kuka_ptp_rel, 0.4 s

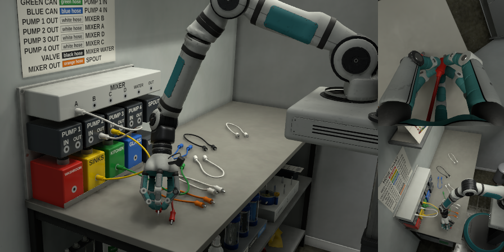R joints -14 61 97 51 42 -40, 498 247 54, -25 47 -85, 96 22 -16, 11, tips 0 -15 144, 18 -5 145, 6 12 143, -7 11 143, -12 -6 143. Torso joints 878. Base. Camera -115 1213 641, 46 -84 -29, -87 -49 3

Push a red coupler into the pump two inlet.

GRIP(0.6)
